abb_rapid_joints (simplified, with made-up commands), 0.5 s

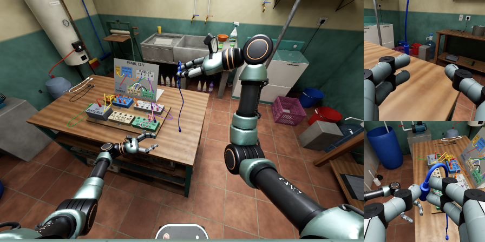R joints 48 -7 102 55 -104 64, 580 1 509, 29 87 -41, 94 -34 -6, 6, tips 0 -12 145, 12 11 147, -12 10 146. L joints 16 16 56 107 -81 -17, 548 158 121, 31 -95 -3, -95 -31 0, 45, tips 0 35 146, 12 -26 147, -12 -27 147. Torso joints 837. Base. Head 0 48. Camera 133 1 747, 67 0 -74, 0 -100 0
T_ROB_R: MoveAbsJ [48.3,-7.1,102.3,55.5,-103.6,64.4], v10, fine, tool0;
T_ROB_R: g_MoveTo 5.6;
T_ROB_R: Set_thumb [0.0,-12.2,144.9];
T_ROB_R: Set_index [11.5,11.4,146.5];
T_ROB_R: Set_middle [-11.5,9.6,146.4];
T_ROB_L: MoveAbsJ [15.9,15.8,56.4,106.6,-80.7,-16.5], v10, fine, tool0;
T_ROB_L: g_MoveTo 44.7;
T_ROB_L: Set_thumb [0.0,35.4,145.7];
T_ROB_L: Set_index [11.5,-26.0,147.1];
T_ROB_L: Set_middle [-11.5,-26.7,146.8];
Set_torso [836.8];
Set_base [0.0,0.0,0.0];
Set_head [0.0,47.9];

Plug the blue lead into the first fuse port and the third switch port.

T_ROB_R: g_MoveTo 0.0;
T_ROB_R: Set_thumb [0.0,-2.3,140.9];
T_ROB_R: Set_index [11.5,4.4,144.0];
T_ROB_R: Set_middle [-11.5,1.7,142.6];
T_ROB_L: MoveAbsJ [15.8,15.8,56.6,106.6,-80.6,-16.4], v10, fine, tool0;
T_ROB_L: g_MoveTo 32.3;
T_ROB_L: Set_thumb [0.0,26.2,145.7];
T_ROB_L: Set_index [11.5,-23.6,147.1];
T_ROB_L: Set_middle [-11.5,-23.9,146.8];
Set_base [0.1,0.1,0.0];
